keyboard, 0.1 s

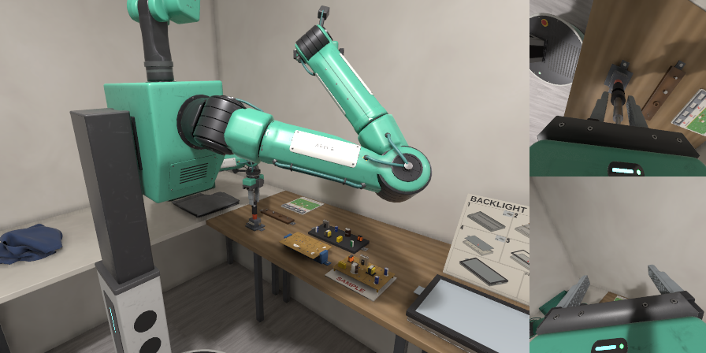R 172 -55 1009, 24 7 97, 97 0 -24, 110. L -65 553 1338, 0 100 0, 55 0 84, 34. Base. Camera 690, -1 31 95, 100 3 0

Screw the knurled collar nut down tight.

-
